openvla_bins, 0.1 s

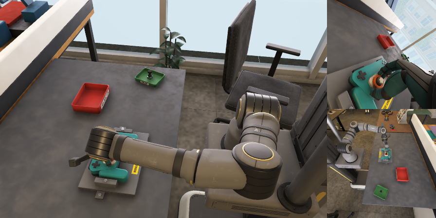R -163 142 740, 0 73 68, -18 -67 72, 38, tips 13 14 104, 20 64 105, 5 64 105. Base. Camera 1560, 1 -72 -70

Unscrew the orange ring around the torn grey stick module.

128 128 128 128 157 157 121 128 128 128 128 128 128 128 128 128 128 128 128
